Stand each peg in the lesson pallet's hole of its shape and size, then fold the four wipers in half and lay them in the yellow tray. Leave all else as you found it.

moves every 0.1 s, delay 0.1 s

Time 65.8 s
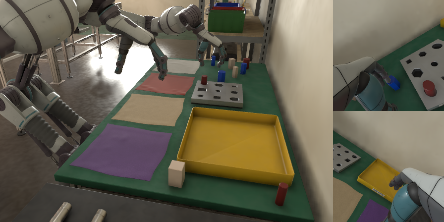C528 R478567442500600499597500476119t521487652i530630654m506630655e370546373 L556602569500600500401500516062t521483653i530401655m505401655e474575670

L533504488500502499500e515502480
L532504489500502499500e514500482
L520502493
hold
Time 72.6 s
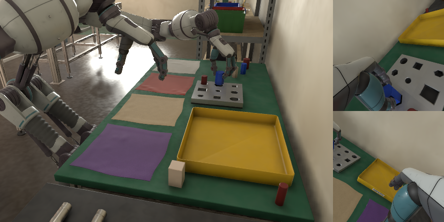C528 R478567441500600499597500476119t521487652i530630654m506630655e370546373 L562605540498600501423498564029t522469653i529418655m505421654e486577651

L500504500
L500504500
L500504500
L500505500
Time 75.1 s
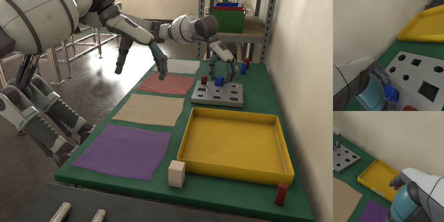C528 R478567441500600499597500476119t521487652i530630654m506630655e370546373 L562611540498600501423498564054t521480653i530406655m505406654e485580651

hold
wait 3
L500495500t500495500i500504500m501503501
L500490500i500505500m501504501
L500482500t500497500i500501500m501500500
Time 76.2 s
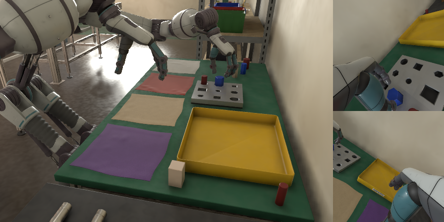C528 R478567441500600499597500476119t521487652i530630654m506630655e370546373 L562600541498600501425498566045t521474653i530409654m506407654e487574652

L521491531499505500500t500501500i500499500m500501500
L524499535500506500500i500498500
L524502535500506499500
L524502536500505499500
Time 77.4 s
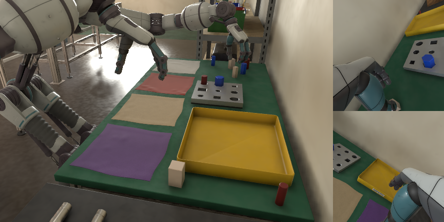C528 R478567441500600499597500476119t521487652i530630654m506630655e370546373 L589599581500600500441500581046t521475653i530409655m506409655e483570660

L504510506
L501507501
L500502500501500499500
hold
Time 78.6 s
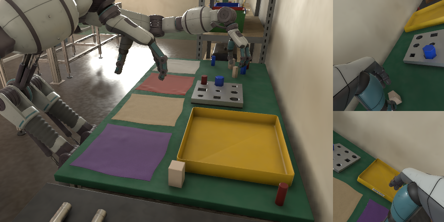C528 R478567441500600499597500476119t521487652i530630654m506630655e370546373 L591608583500600500443500582046t521475653i530409655m506409655e482574659

L500513500
L500510500
L500505500
L500502501
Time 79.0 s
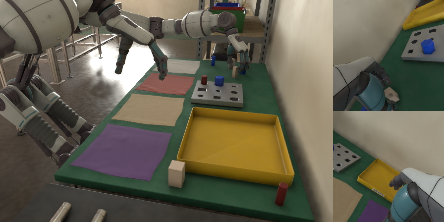C528 R478567441500600499597500476119t521487652i530630654m506630655e370546373 L591613583500600500443500582046t521475653i530409655m506409655e482575659

hold
L500500500
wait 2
Lt500497500i500504500m500504500
Lt500495500i500505500m500505500
Li500505500m500505500
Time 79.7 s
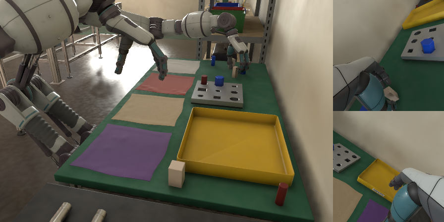C528 R478567441500600499597500476119t521487652i530630654m506630655e370546373 L591613583500600500443500582043t521474653i530410655m506411655e482575659

Lt500496500i500505500m500505500
Lt500496500i500505500m500505500
Li500505500m500505500
Lt500496500i500505500m500505500
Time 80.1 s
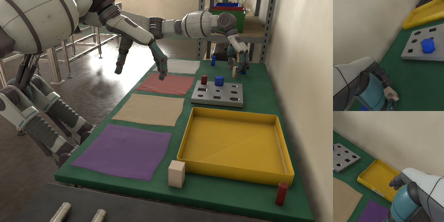C528 R478567441500600499597500476119t521487652i530630654m506630655e370546373 L591613583500600500443500582031t521469653i530417655m506417655e482575659

Lt500496500i500505500m500505500
Lt500496500i500505500m500505500
Lt500496500i500505500m500505500
Lt500496500i500505500m500505500
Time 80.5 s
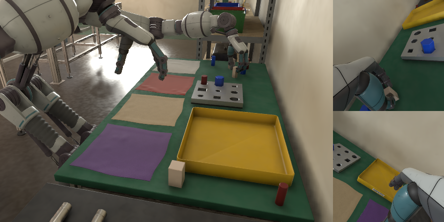C528 R478567441500600499597500476119t521487652i530630654m506630655e370546373 L591613583500600500443500582021t522465653i530423655m506423655e482575659

Lt500496500i500506500m500505500
Lt500501500i500501500m500505500
Lt500497499i500502499m500501499
Lt500492498i500504498m500501499
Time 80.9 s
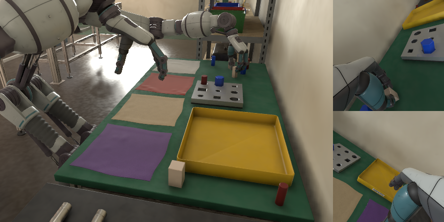C528 R478567441500600499597500476119t521487652i530630654m506630655e370546373 L591613583500600500443500582017t521464654i530426655m506428655e482575659

Lt501486496i500507497m500501498
Li500508498m500503499
Lm500504498
hold
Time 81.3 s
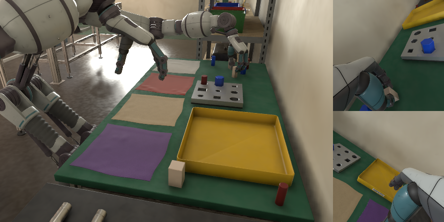C528 R478567441500600499597500476119t521487652i530630654m506630655e370546373 L591613583500600500443500582014t521461652i530426655m506427654e482575659

Lt502490498i499509497
hold
L500498500e500496502
L500495500
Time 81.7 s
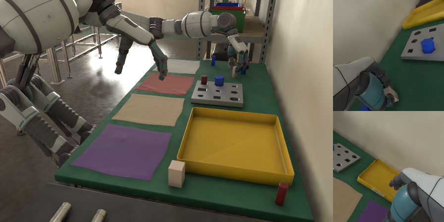C528 R478567441500600499597500476119t521487652i530630654m506630655e370546373 L591613583500600500443500582013t521461653i530427655m506428654e482575659

L500490500
L500487500
L500482499
L499479497500499500500
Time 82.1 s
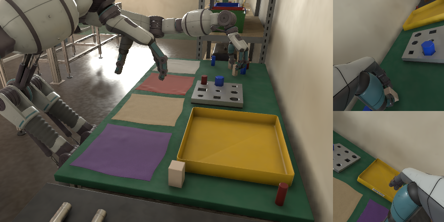C528 R478567441500600499597500476119t521487652i530630654m506630655e370546373 L591609583500600500443500582013t521461653i530427655m506428654e483573660

L498478492499495500500
L496480485499490500500
L495486479499487500500
L494492474499485499500
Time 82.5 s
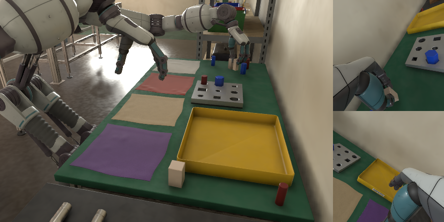C528 R478567441500600499597500476119t521487652i530630654m506630655e370546373 L590600579500600499435501576013t521461653i530427655m506428654e483571660

L493497472499485499500e502499498
L493500472500485499500
L493500473500485500500t503489497m500502499
L493500472499485500500
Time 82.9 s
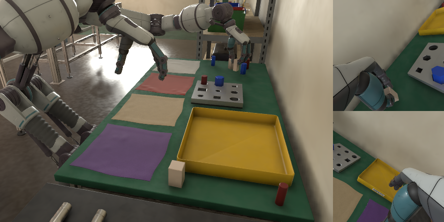C528 R478567441500600499597500476119t521487652i530630654m506630655e370546373 L587599568501600499420502560013t521461653i530427655m506428654e485571657

L493499472499486499500
L493500471499486499500
L493500472499485499500
L492500471500485500500
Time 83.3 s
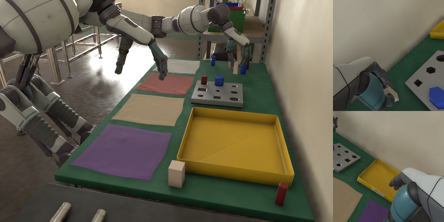C528 R478567441500600499597500476119t521487652i530630654m506630655e370546373 L584599556502600497409503542013t521461653i530426655m506428654e487573651

L493500472500485500500
L493500471500485499500e510502478
L493501473500486499500
L493502475500488500500
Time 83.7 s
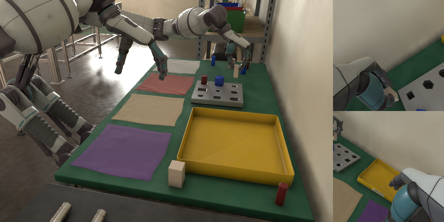C528 R478567441500600499597500476119t521487652i530630654m506630655e370546373 L581599544504600497402504521013t521461653i530426655m506428654e491575642

L494506479500492500500
L496510485
L498511491
L499510496
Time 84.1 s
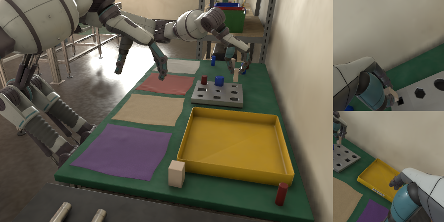C528 R478567441500600499597500476119t521487652i530630654m506630655e370546373 L579602536504600497401504511013t521461653i530426655m506428654e493577636

L500506499
L500503500
hold
hold
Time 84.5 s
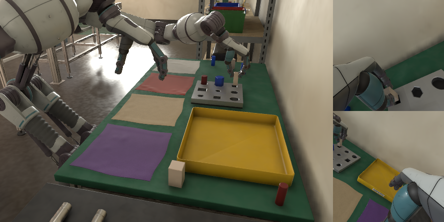C528 R478567441500600499597500476119t521487652i530630654m506630655e370546373 L579604536504600497401504511013t521461653i530426655m506428654e493578636

L500501500501500502500
L500502500501500504500
L500502500
L501503500
L500504500
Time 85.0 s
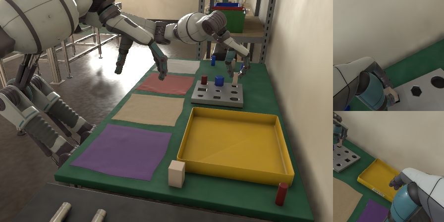C528 R478567441500600499597500476119t521487652i530630654m506630655e370546373 L579605536500600498401501511013t521461653i530426655m506428654e493578635

L500504500
L500504500
L500504500
L500505500
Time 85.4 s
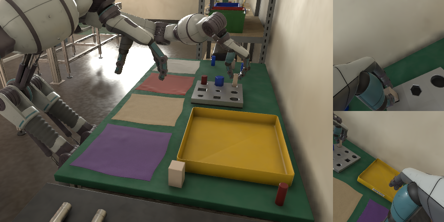C528 R478567441500600499597500476119t521487652i530630654m506630655e370546373 L579606536500600498401501511013t521461653i530426655m506428654e493579635

L500505500t504489497i500509497m500501500
L500505500
L500506500e500499501
L500506500
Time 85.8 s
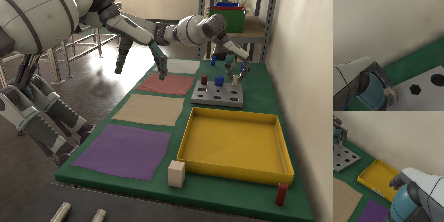C528 R478567441500600499597500476119t521487652i530630654m506630655e370546373 L579608536500600498401501511013t521461653i530426655m506428654e493579635

L500505501
L500504500
L500504500
hold
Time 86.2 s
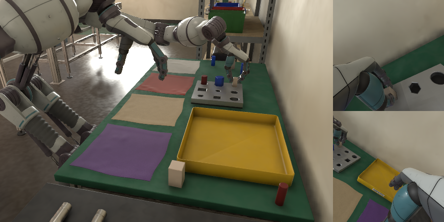C528 R478567441500600499597500476119t521487652i530630654m506630655e370546373 L579611536500600498401501511013t521461653i530426655m506428654e492580635

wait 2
Lt503492498i499508497
Lt501497499i500503499m500501500
Lt500501500i500499500m500499500
hold
Lt500501500i500499500m500498500
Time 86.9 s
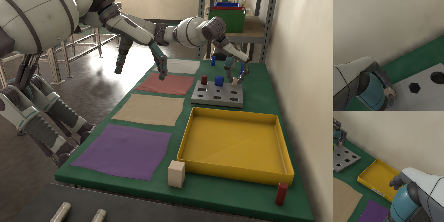C528 R478567441500600499597500476119t521487652i530630654m506630655e370546373 L579611536501600498401501511015t521462653i530425655m505427654e492580636

Li500499500m500498500
Lt500503500i500497500m500496500
Lt500507500i500491500m500491500
Lt500509500i500490499m500489500
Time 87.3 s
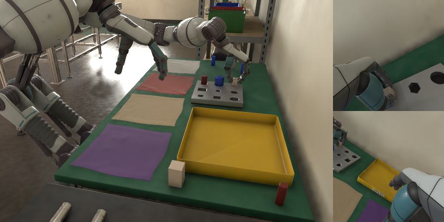C528 R478567441500600499597500476119t521487652i530630654m506630655e370546373 L579611536500600498401501511023t521465653i530421655m505423654e492580635

Lt500506500
Lt500502500i500497500
hold
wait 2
L500495500t500503500i500496500m500496500
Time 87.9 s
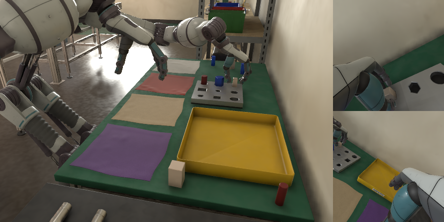C528 R478567441500600499597500476119t521487652i530630654m506630655e370546373 L579611536500600498401501511036t521471653i530414655m505414654e492580635

L500490500t500507500i500493500m500493500
L500483500t500508500i500491500m500491500
L500478501
L502473504
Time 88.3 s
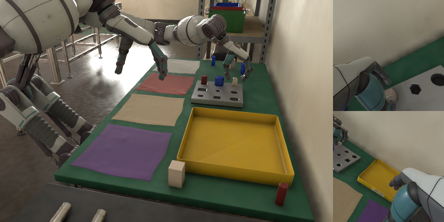C528 R478567441500600499597500476119t521487652i530630654m506630655e370546373 L579606536501600498401501511050t521477653i530406655m505407654e493578635

L504472510
L509480522e500487512
L514489532e497489518
L517497537e494493520
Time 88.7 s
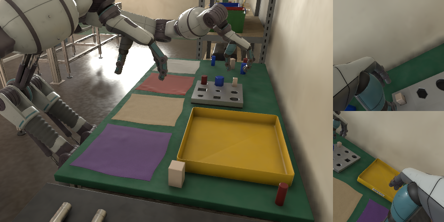C528 R478567441500600500597500476119t521487652i530630654m506630655e370546373 L582597542501600498401501511054t521479653i530405655m505405654e493573640

L517501538501500500500e493496519
L517502538e492496519
L516502538
L517501538500500500500
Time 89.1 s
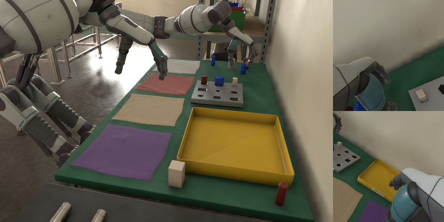C528 R478567441500600500597500476119t521487652i530630654m506630655e369546373 L589597558500600499401501511054t521479653i530405655m505405654e490571647

L516502538
L517502538
L517502538e494494515
L517501538501500500500
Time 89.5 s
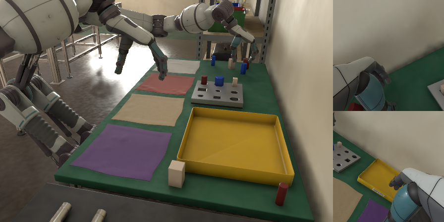C528 R478567441500600499597500476119t521487652i530630654m506630655e369546373 L596597574500600499401500512054t521479653i530405655m505405654e487570654

L516501538
L515502535
L514502533
L512504527
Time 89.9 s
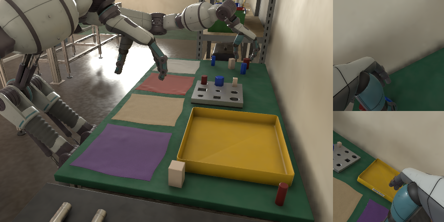C528 R478567441500600499597500476119t521487652i530630654m506630655e370546373 L602598589500600500401500512054t521479653i530405655m505405654e485568657

L510507522
L506509513
L502509506
L500507501
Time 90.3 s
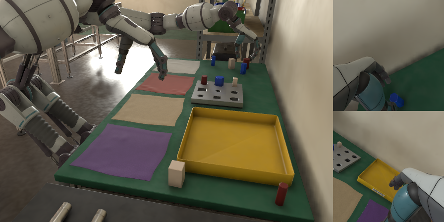C528 R478567441500600499597500476119t521487652i530630654m506630655e370546373 L606601597500600500401500512054t521479653i530405655m505405654e484569659

hold
L500500500
hold
L500500500500501500500
L500504500
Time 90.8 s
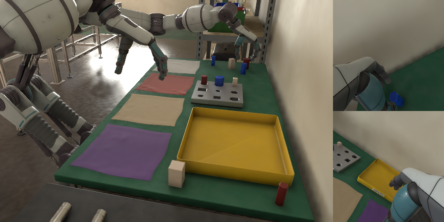C528 R478567441500600499597500476119t521487652i530630654m506630655e370546373 L606602597500600500401500512054t521479653i530405655m505405654e484570659

L500508500500501500500e499499502
L500513501500502500500
L500515501500503500500
L499518501500503500500
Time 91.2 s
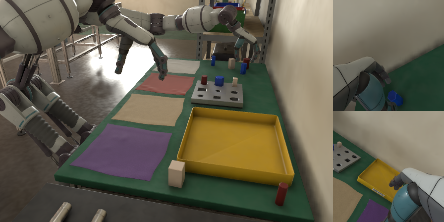C528 R478567441500600499597500476119t521487652i530630654m506630655e370546373 L606607598500600500401500515054t521479653i530405655m505405654e483570659

L500516500500503500500
L500513501500502500500
L500510500500502500500
L500506500
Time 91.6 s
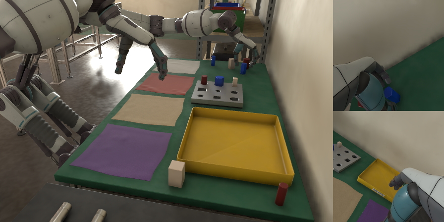C528 R478567441500600499597500476119t521487652i530630654m506630655e370546373 L606612598500600500402500518054t521479653i530405655m505405654e483573660

hold
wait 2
Lt501496500i500504500m500503500
Lt501495500i500505500m500505500
Li500505500
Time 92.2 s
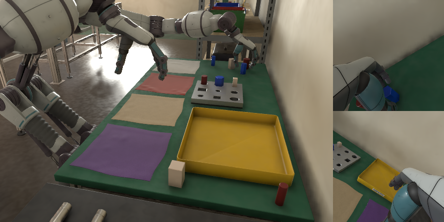C528 R478567441500600499597500476119t521487652i530630654m506630655e370546373 L606613598500600500402500519050t521477653i530406655m505406654e482573660

Lt500496500i500506500m500505500
Li500505500m500505500
Lt500497500i500506500
Lt500497500i500506500m500505500
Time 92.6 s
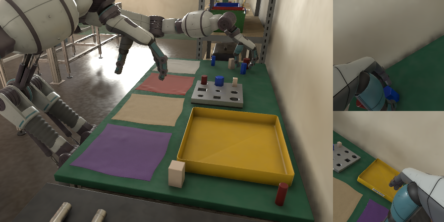C528 R478567441500600499597500476119t521487652i530630654m506630655e370546373 L606613598500600500402500519039t522472653i530413655m505412654e483573660

Lt500497500i500506500m500505500
Lt500497500i500506500
Lt500497500i500506500m500505500
Lt500496500i500506500m500505500
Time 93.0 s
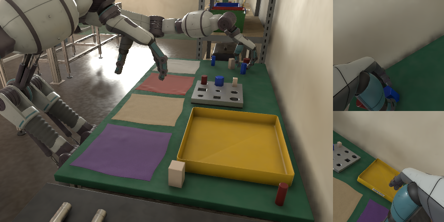C528 R478567441500600499597500476119t521487652i530630654m506630655e370546373 L606613598500600500402500519030t522469653i530420655m505418654e483573660

Li500503500
Lt500501500i500500499m500505500
Lm500505500
Lm500505500
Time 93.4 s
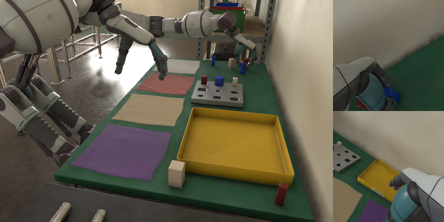C528 R478567441500600499597500476119t521487652i530630654m506630655e370546373 L606613598500600500402500519026t521469653i530422655m505423654e482573660

Lm500505500
Li500499500m500505500
Lm500505500
Lt500497500i499500500m500500499
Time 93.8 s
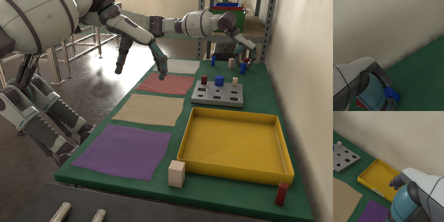C528 R478567441500600499597500476119t521487652i530630654m506630655e370546373 L606613598500600500402500519024t522470653i530422654m505429655e483573660

L500497500t500493499i500503499m500500499
L500493500
L500487500t500494499i500504500m500501500
L500481500
